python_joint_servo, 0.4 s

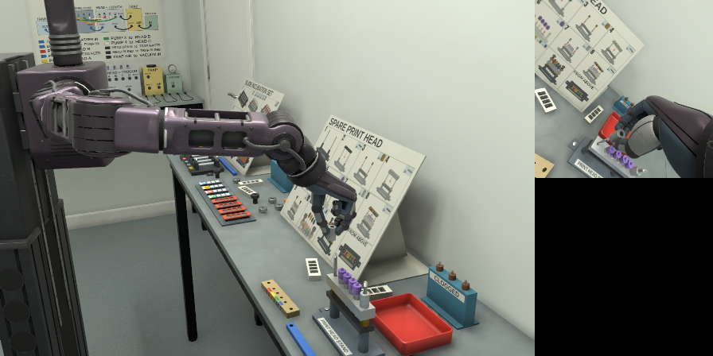R joints 104 65 -112 72 107 -48 -14, 573 -400 186, -1 0 -100, 96 27 0, 7, tips 12 28 104, 20 49 105, 6 47 105, -9 36 47, -18 36 43. Torso joints 712. Base. Camera 420 -1202 559, 5 94 -33, 100 -7 -3
arm.servo_j([1.823, 1.138, -1.953, 1.260, 1.860, -0.830, -0.237])
arm.gripper.move(0.007)
arm.move_thumb(0.012, 0.028, 0.104)
arm.move_index(0.020, 0.049, 0.105)
arm.move_middle(0.006, 0.047, 0.105)
arm.move_ring(-0.009, 0.036, 0.047)
arm.move_little(-0.018, 0.036, 0.043)
torso.move(0.712)
base.move(0.000, 0.000, 0.000)

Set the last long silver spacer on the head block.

arm.servo_j([1.767, 1.113, -1.944, 1.224, 1.875, -0.785, -0.259])
arm.gripper.move(0.000)
arm.move_thumb(0.012, 0.035, 0.102)
arm.move_index(0.018, 0.043, 0.103)
arm.move_middle(0.005, 0.044, 0.104)
arm.move_ring(-0.009, 0.035, 0.047)
